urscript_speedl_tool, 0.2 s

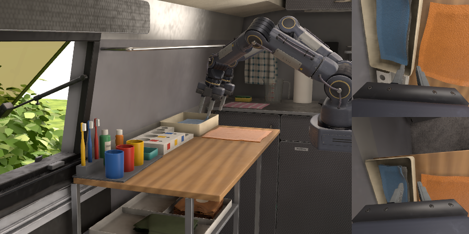R 187 307 2210, -25 97 9, 91 26 -33, 37. L 124 307 2040, -25 96 9, 90 26 -33, 30. Base. Camera 1239, 0 16 99, 100 0 0

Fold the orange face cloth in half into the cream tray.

speedl(in_tool([-0.038, 0.127, -0.014, -0.21, -0.01, 0.00]), a=5) # right
rq_move(162) # right
speedl(in_tool([-0.036, 0.125, -0.012, -0.20, -0.02, 0.01]), a=5) # left
rq_move(163) # left
set_base([0.000, 0.000, 0.00])
